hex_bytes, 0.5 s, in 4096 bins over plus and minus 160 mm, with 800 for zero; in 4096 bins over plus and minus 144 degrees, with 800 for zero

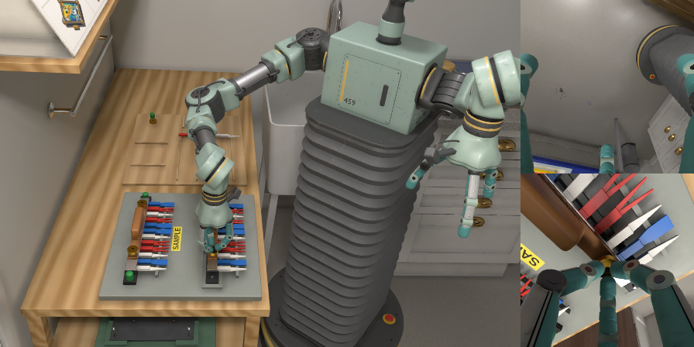R -56 933 1011, 0 100 0, 41 0 -91, 9, tips 0 -12 148, 10 6 147, -10 7 148. L 391 558 754, 0 100 0, -81 0 59, 142, tips 0 82 147, 71 -41 147, -71 -41 147. Base. Camera 1818, 4 57 82, 100 -7 0

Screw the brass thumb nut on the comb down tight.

7F97FF8048017FF48CF318008008008008008008008008007FB8007FE800800800000800800800800800800800800800800800800
